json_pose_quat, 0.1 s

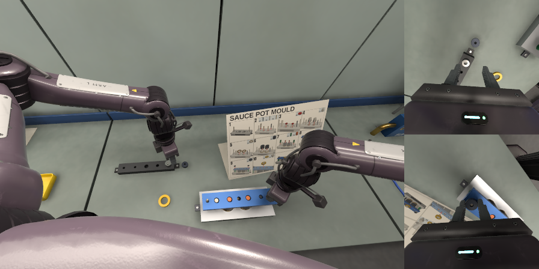R 352 -187 979, 0 0 -100, -89 45 0, 28. L 421 210 980, -1 0 -100, -79 -62 0, 52. Base. Camera 128 17 1585, 57 12 -81, 21 -98 0
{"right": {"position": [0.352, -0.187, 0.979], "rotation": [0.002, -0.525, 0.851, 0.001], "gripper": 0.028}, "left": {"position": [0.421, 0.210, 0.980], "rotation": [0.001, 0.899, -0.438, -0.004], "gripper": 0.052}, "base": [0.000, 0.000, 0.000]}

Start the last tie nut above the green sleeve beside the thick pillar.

{"right": {"position": [0.351, -0.188, 0.980], "rotation": [0.001, -0.525, 0.851, 0.000], "gripper": 0.018}, "left": {"position": [0.435, 0.180, 0.947], "rotation": [-0.002, 0.910, -0.414, -0.001]}}
